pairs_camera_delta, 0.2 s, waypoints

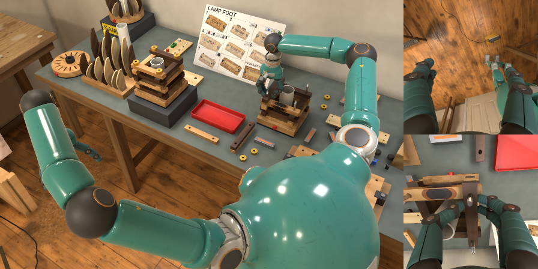R 274 -166 1466, 6 69 72, -83 -37 42, 18, tips 0 -18 145, 12 18 146, -12 18 146. L -351 95 975, 6 68 73, 84 -42 33, 126, tips 0 75 145, 12 -74 147, -12 -74 147. Base. Camera 1112, -5 -69 -73

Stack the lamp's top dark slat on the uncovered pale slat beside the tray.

R: position x=+0 y=-5 z=-6 grip=-15 thumb thumb_x=+0 thumb_y=+19 thumb_z=-8 index index_x=+0 index_y=-15 index_z=-5 middle middle_x=+0 middle_y=-15 middle_z=-6 | L: position x=+0 y=+0 z=+0 | base forward=+0 left=+0 turn_left=+0.0
